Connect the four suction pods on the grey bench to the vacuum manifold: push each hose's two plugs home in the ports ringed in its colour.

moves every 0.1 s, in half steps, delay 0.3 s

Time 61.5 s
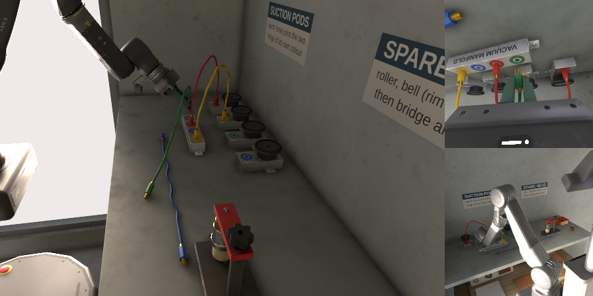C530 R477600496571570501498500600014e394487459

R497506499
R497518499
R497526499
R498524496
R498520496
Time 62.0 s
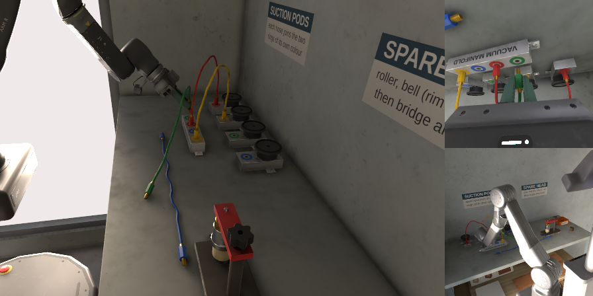C530 R477601496571570501498500600014e394487459

R499520498
R497524499
R497530499
R497532499
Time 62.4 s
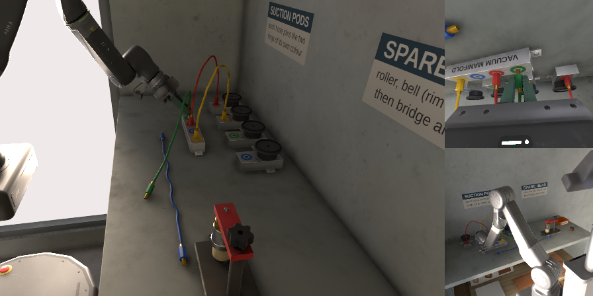C530 R477606496571570501498500600014e397490460

R499540498
R499542498
R499538498
R499524498
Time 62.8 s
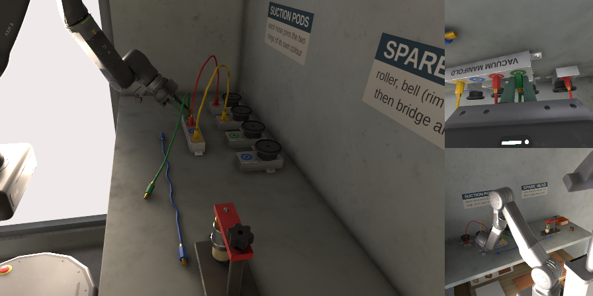C530 R477608496574568501498500600014e399492461

R499506498
R497496499
R497494499
hold
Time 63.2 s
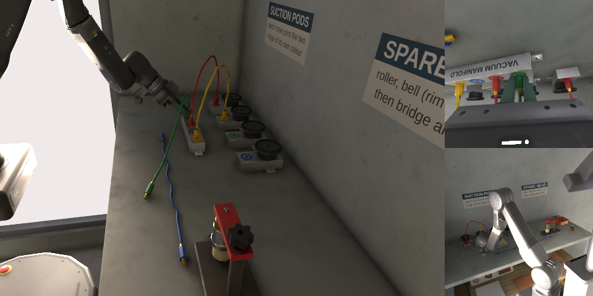C530 R477609496573568501498500600014e400492462

hold
hold
hold
hold
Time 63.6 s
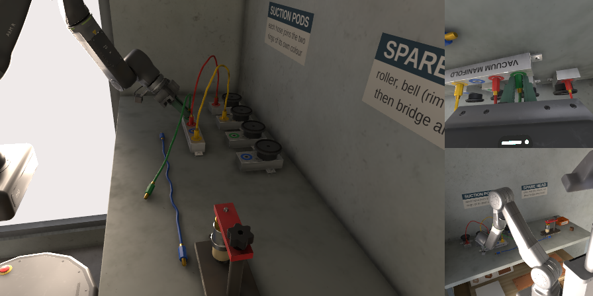C530 R477609496571570501498500600014e399491461

hold
hold
R497494499499500498517
hold
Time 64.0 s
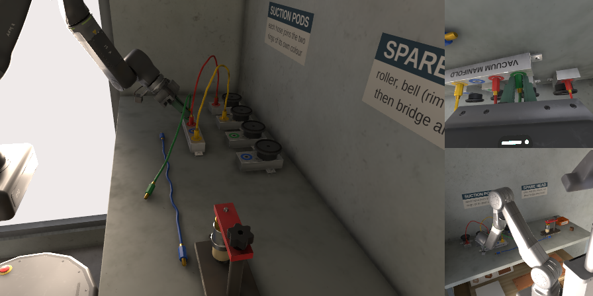C530 R477609496571571501498500600014e399491461

hold
hold
hold
hold
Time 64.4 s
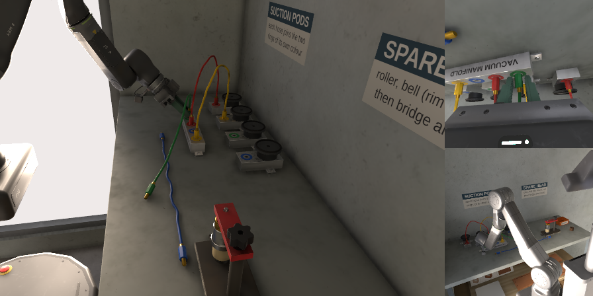C530 R477608496571570501498500600031e399491461

hold
R479480497
R456458496
R437440496501498502500
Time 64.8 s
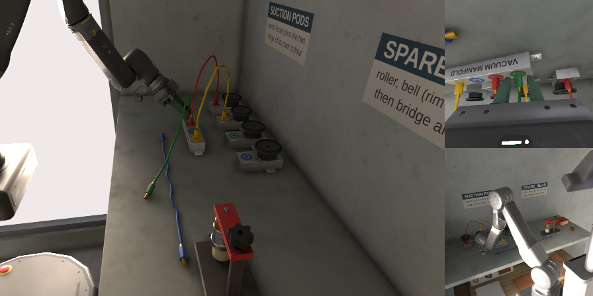C530 R477608496571570501498501600031e399491461

R428434496501496506504
R425434495500492515500
R428442491497488523500
R443460491496484528500
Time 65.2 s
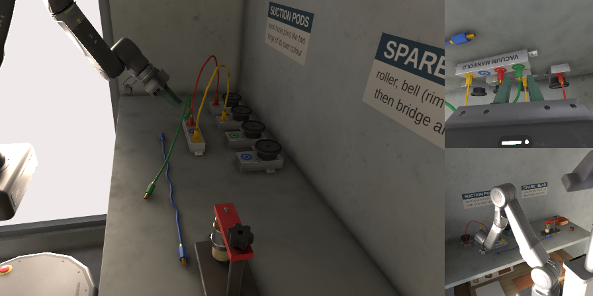C530 R467599496571571502497500600031e390485459

R458478491495480531500
R470492487495480531500
R476498482495480531500
R483500473492478530500
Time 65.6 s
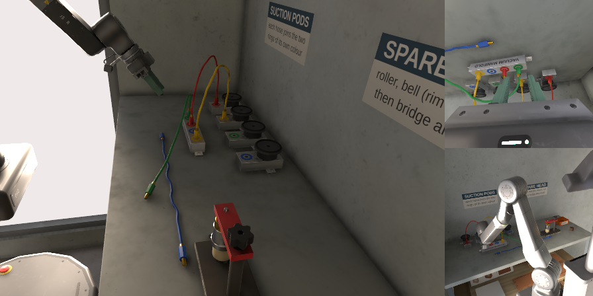C530 R453588494557582507487500599035e373475450

R488502464491476528500
R492504453490474527500
R494506443490472527500
R496508434489472525500
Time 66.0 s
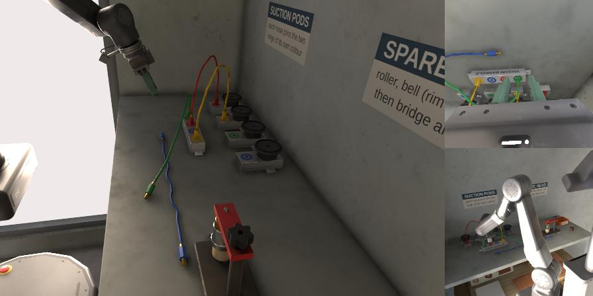C530 R449587490536593511471500596035e370473446

R501508425490472520500
R505510416489470518500
R507512411486470517500
R511516409486470517500
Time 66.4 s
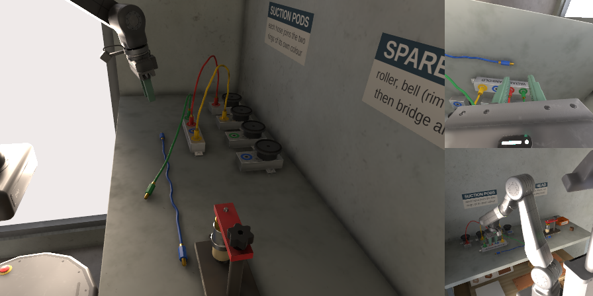C530 R448589477516598509452500588035e373472442

R512518406484470518500
R513518404483470516500
R515518403483470515500
R516520400482470513500
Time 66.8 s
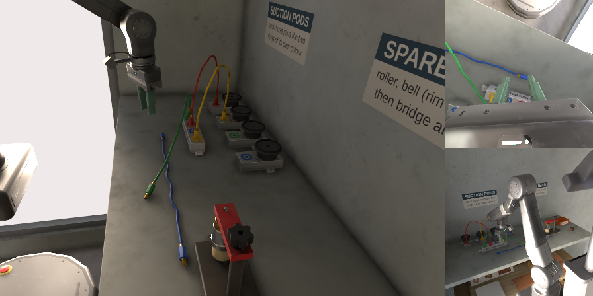C530 R450592458502600502434499575035e379474439

R517522399481470511500
R519522399481470511500
R519522399478470510500
R521522398478470510500
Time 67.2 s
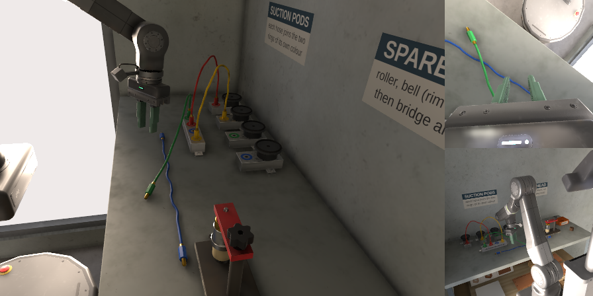C530 R454597437491599489419499558035e389477436

R522520400477472508500
R522520404478474506500
R518518419482476504500
R510510451489484501500
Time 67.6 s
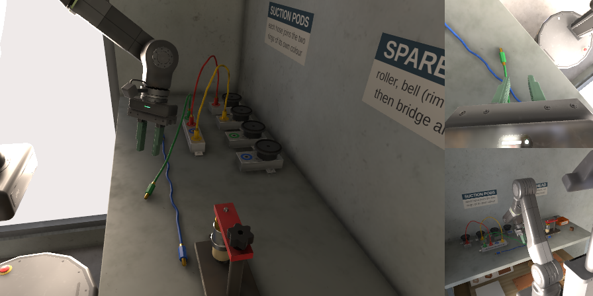C530 R458602415487595472408499539035e398481432

hold
hold
hold
hold
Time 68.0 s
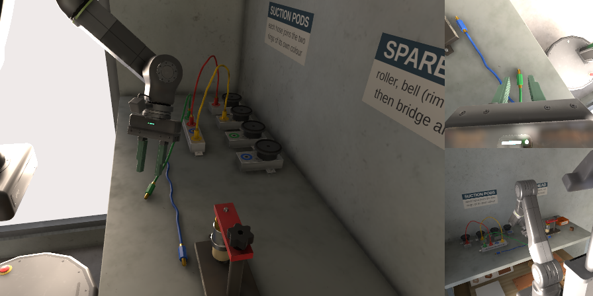C530 R462605401489592461403500525035e404485428

hold
R498500501
hold
hold
R498498501
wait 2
R498520501496500502494
R499542503
R499548503496500502500
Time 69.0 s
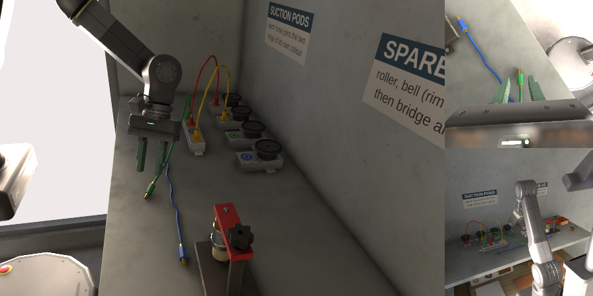C530 R462605401490591461403500525035e404485429

R498540501
R497532499
R498526501499500498500
R498514501
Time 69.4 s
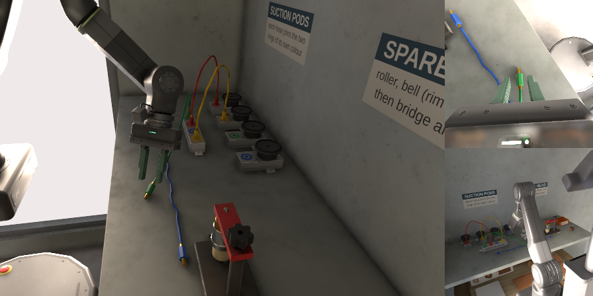C530 R462612401489590459403499525029e409489430

R498504501
hold
R497498499500500500471
hold
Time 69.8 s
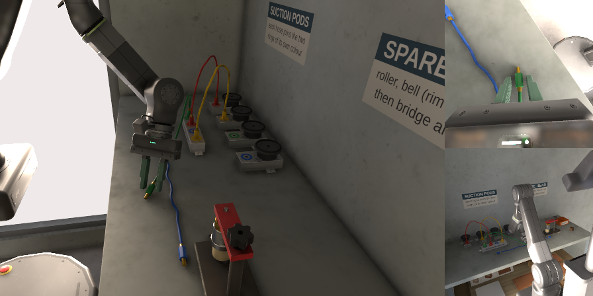C530 R462618401489590458403500526029e413492431

hold
R498500501
hold
hold
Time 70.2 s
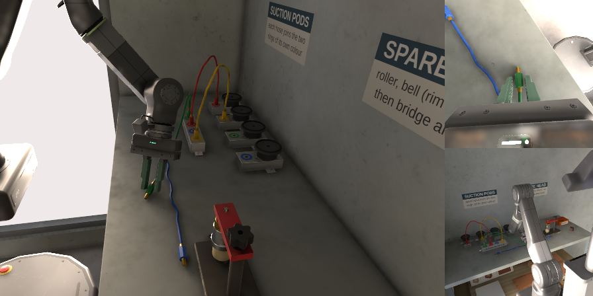C530 R462618401489590458403500526015e413492431

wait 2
R503472507504502498500
R514450516510502498500
R531454534520506495500
R550474552527510492500
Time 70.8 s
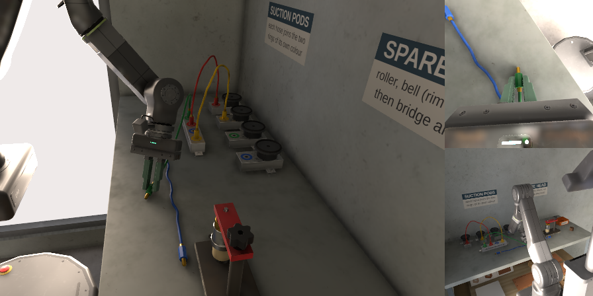C530 R462617401489590458403500526014e413492431

R562488562533510489500
R562494562534510489500
R561494560534510489500
R563492559534510487500
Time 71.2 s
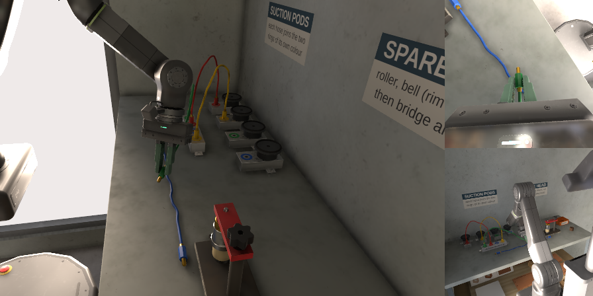C530 R470609410492596473405500531014e409489430

R564490557534510487500
R563488555533508485500
R565486554533508485500
R566484551533508485500
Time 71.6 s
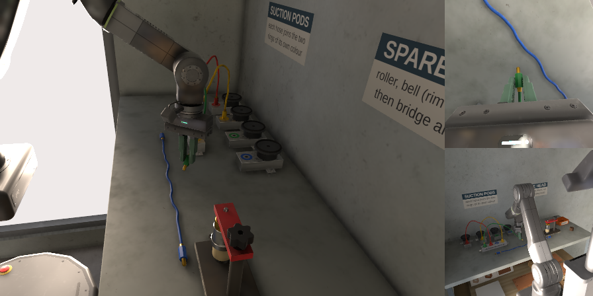C530 R484608423499600498407500538014e412491430

R568480548533508485500
R567478546532508483500
R562480548532510483500
R556480554532510483500
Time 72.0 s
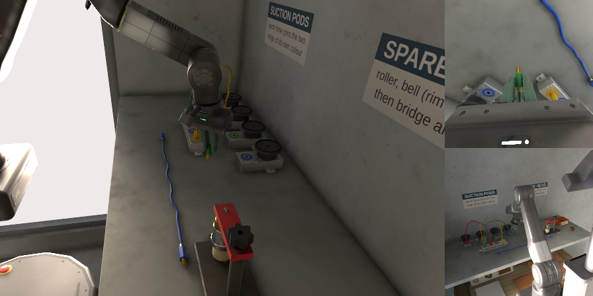C530 R499605435510597522410500543014e416494428

R547482558531510481500
R536486563531512481500
R522492571529514482500
R509496577527514481500
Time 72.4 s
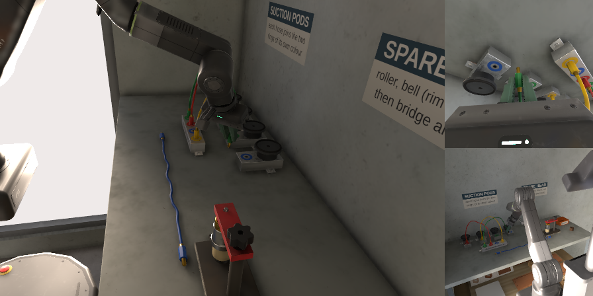C530 R512601446524587543413500549014e420498427

R493500580525514482500
R485502573521514484500
R488502545514510491500
hold
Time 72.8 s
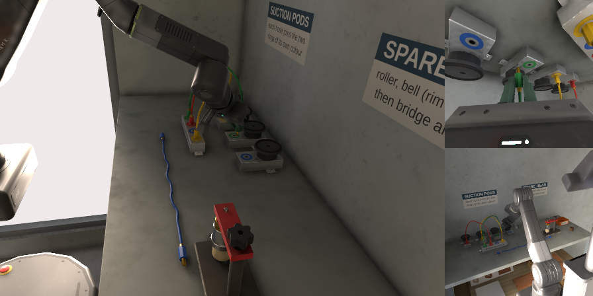C530 R517600461540572556419500558014e420498429

hold
hold
hold
hold
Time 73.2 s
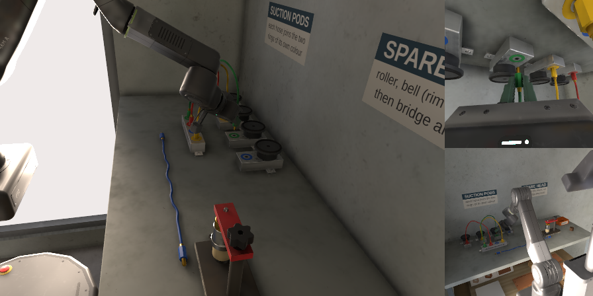C530 R515601469547565559422500563014e419497432

R497500499
R497510499
R497522499
R497524499
R497520499499500498500
R498520501
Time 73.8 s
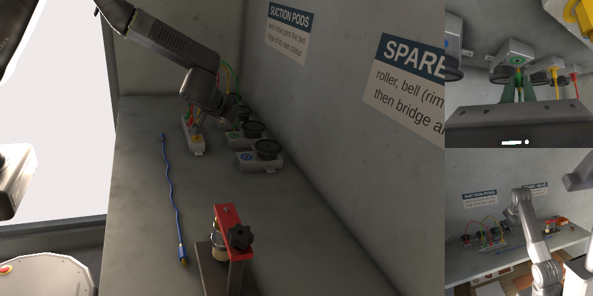C530 R515602469547565559422499563014e419498431

R498524501
R497528499
R497534499
R498540501
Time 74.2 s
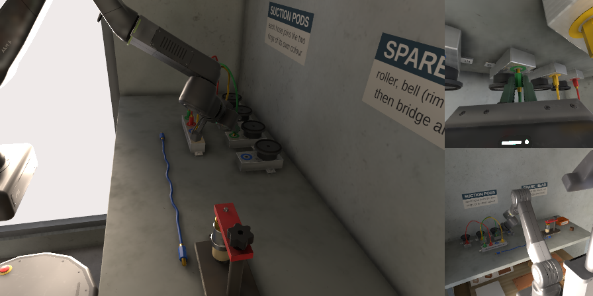C530 R515607469548565559422500563014e422500432

R498546501
R498542501
R498536501
R498516501
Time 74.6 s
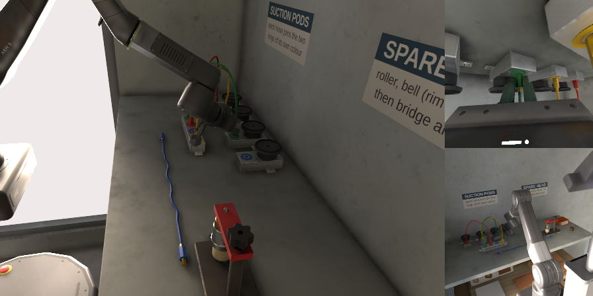C530 R515609469549563560422501563015e424502431

R498498501
R497494499
hold
R497492499
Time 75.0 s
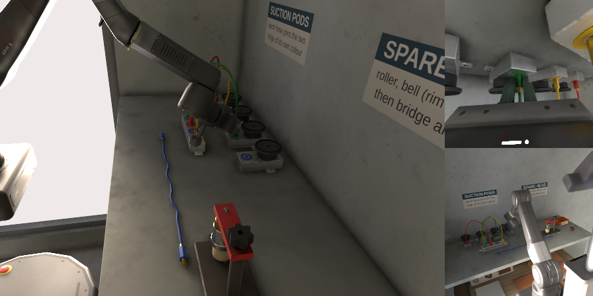C530 R515609469548564560422500563014e424502431

hold
R497492499500500500517
hold
hold
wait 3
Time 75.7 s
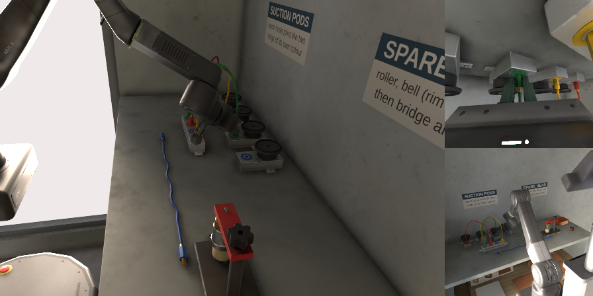C530 R515609469547566559422500563014e423501432

hold
hold
hold
R484482483
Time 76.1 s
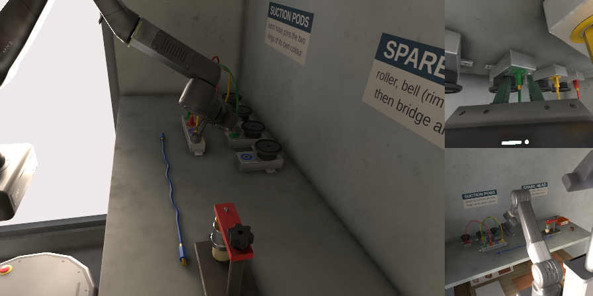C530 R515608469548565559422500563031e422501432

R468462464
R456446443497506503500
R451448432493512508504
R452462430487520510500
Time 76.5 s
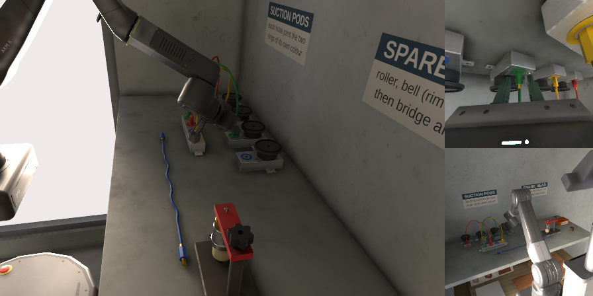C530 R513606467548565559422500563031e421500431

R458480433484526514500
R470496444484530518500
R476508454484532518500
R482514462484532518500
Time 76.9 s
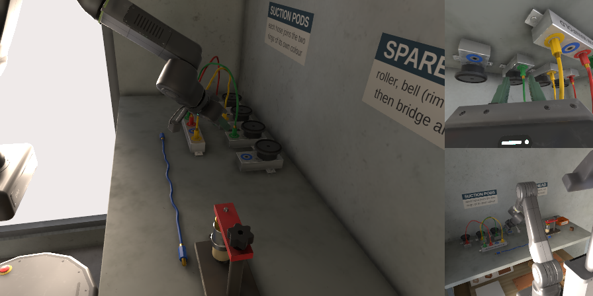C530 R504597452550572549430500571035e410488426

R482516466485530520500
R482518471488530521500
R479518474490532520500
R475514479490532520500
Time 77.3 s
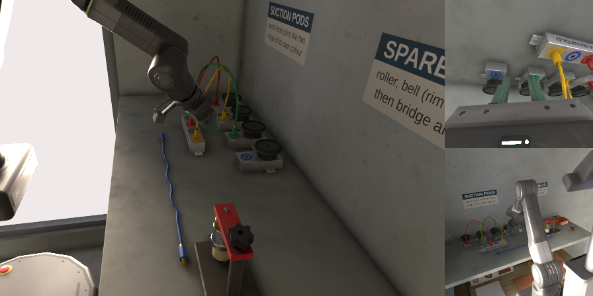C530 R499598443548583530447500585035e404484428

R472514482490532522500
R471512485493532523500
R472512487495530522500
R470510492497530521500
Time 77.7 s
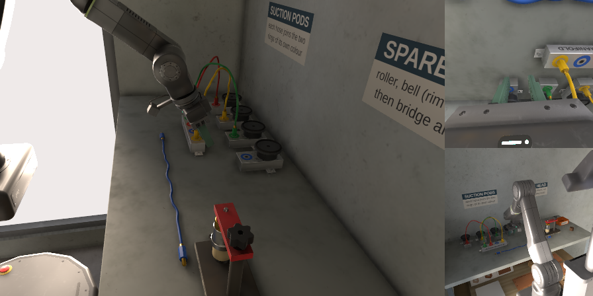C530 R494602437538591513468500595035e404485431

R467510495497532521500
R464510499499532522500
R461508502501530522500
R460506505502530523500
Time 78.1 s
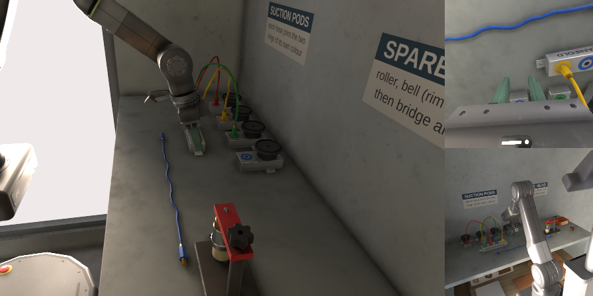C530 R488605435524597502491500600035e405486433

R462506509502532523500
R464504512504530522500
R465504516506530522500
R466502518507530521500
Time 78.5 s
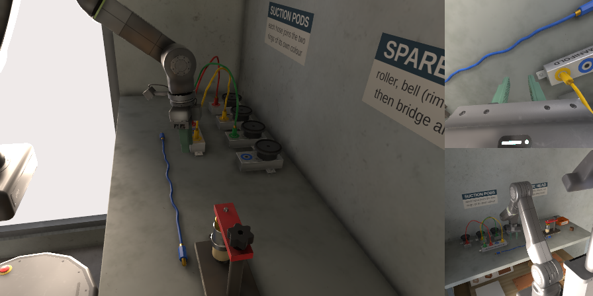C530 R480607436508600499514500599035e406487435

R468502521507530521500
R470500525509532520500
R473500528511532519500
R473500528511530519500
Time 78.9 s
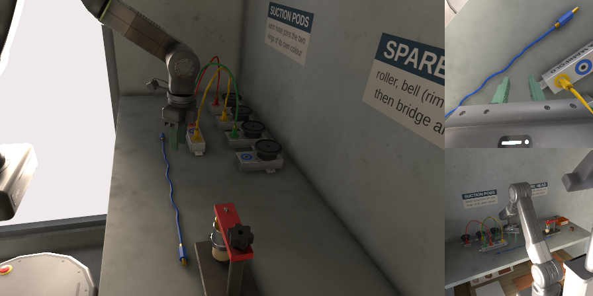C530 R473608439492600503537500593035e408488435

R474498530513530518500
R476498533515532517500
R478498534515532517500
R479498536516530517500
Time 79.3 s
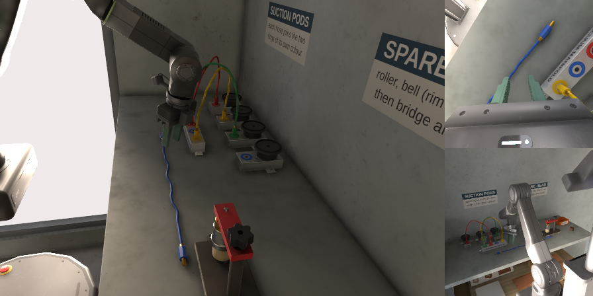C530 R468608446479597514557500582035e409490436

R479496536518530516500
R482494537517530514500
R483494539519530513500
R483496539518530511500
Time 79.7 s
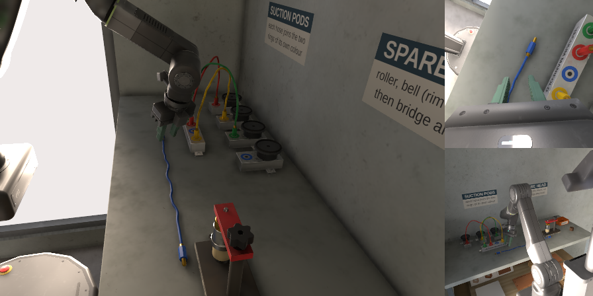C530 R463608453473591531575500566035e411490435

R485494540520532510500
R488494541520532510500
R488494541521530508500
R489494538520528506500
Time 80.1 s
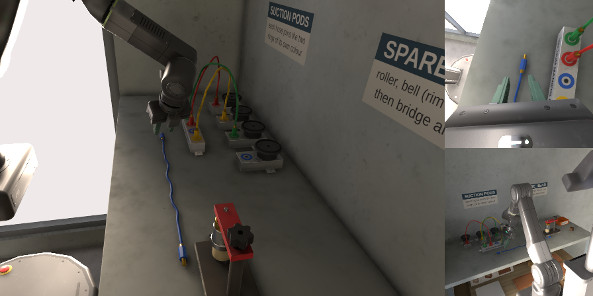C530 R460607462474583549588500547035e411490433

R491492533518526505500
R496494520
R498496505504504500500
hold
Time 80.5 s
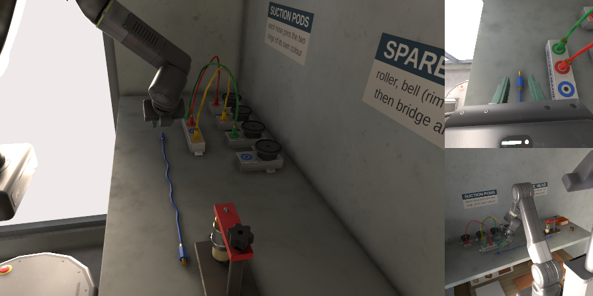C530 R458606470482573566596500527035e410489431

R497500499
hold
hold
hold
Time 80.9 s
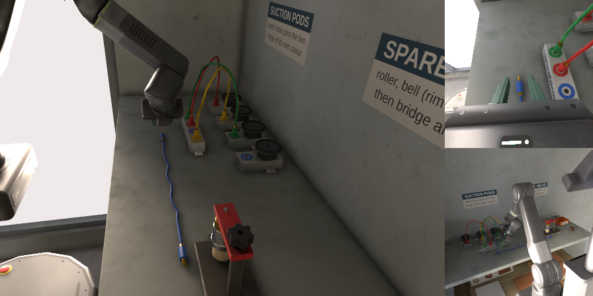C530 R458605472484571569597500522035e409489431

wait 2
R496530500500500500494
R496558502500498500500
R498560501
R497544499
R497524499
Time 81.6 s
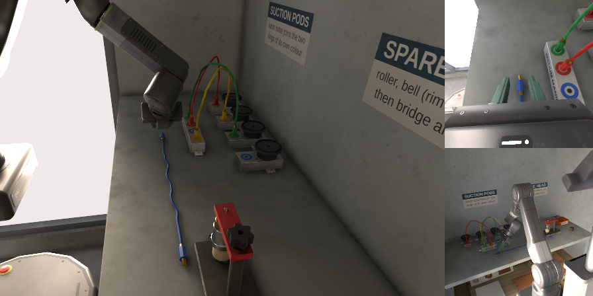C530 R457610472484571569597500523035e411490431

hold
hold
R497498499500500500471
hold
